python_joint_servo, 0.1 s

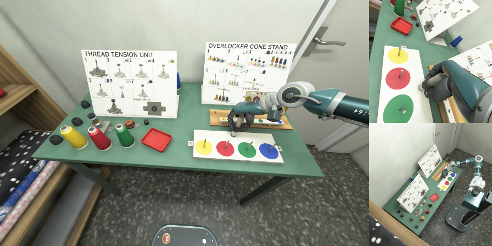R joints 121 67 -129 111 -65 42 158, 489 -192 71, -7 5 -100, 61 80 0, 22, tips 12 23 124, 24 62 125, 6 58 125, -10 43 56, -22 42 51. Torso joints 555. Base. Head 3 49. Camera 131 -1 493, 65 4 -75, 5 -100 0
arm.servo_j([2.113, 1.165, -2.260, 1.937, -1.137, 0.733, 2.766])
arm.gripper.move(0.022)
arm.move_thumb(0.012, 0.023, 0.124)
arm.move_index(0.024, 0.062, 0.125)
arm.move_middle(0.006, 0.058, 0.125)
arm.move_ring(-0.010, 0.043, 0.056)
arm.move_little(-0.022, 0.042, 0.051)
torso.move(0.555)
base.move(0.000, 0.000, 0.000)
head.move(0.052, 0.853)

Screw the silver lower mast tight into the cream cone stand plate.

arm.servo_j([2.114, 1.164, -2.261, 1.942, -1.142, 0.734, 2.767])
arm.gripper.move(0.026)
arm.move_thumb(0.013, 0.021, 0.124)
arm.move_index(0.024, 0.065, 0.125)
arm.move_middle(0.006, 0.061, 0.125)
